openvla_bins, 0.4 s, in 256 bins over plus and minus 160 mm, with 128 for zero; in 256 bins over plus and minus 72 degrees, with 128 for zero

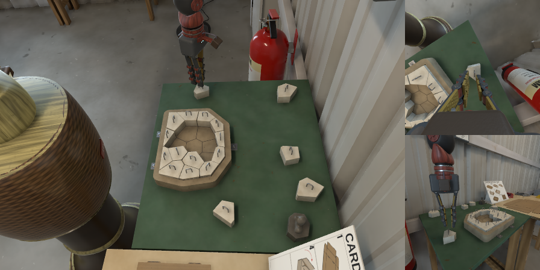R -11 -193 1019, 9 60 79, 50 -71 49, 18. Base. Camera 780, -9 -60 -80

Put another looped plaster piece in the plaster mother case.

129 128 134 128 128 128 35 128 128 128
